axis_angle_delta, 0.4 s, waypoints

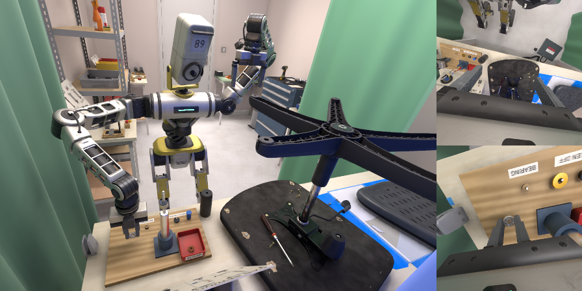R 477 -269 66, 0 0 -100, 1 100 0, 23. L 261 211 533, 0 0 -100, 0 100 0, 110. Base. Camera 1002 -207 707, -80 35 -49, 35 93 9

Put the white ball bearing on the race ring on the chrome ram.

right position: 0.0 0.2 16.1; rotation: 0.03 1.00 -0.07 0.1; gripper: 0.0
left position: 0.0 0.0 0.0
base: 0.0 0.0 0.0
